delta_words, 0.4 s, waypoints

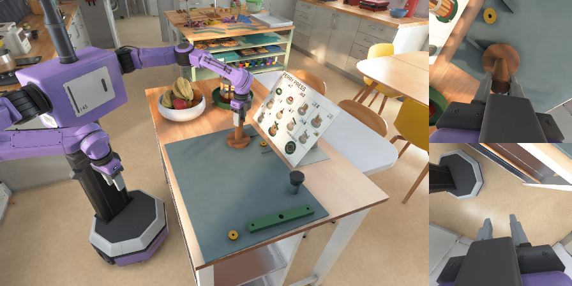R -351 641 563, 4 100 7, 86 0 -51, 38. L 109 643 938, 0 100 0, -63 0 -78, 35. Base. Camera 1674, -1 64 77, 100 1 0

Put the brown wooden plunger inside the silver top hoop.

R right 0 L up 36 away 9 close 35 B500500500
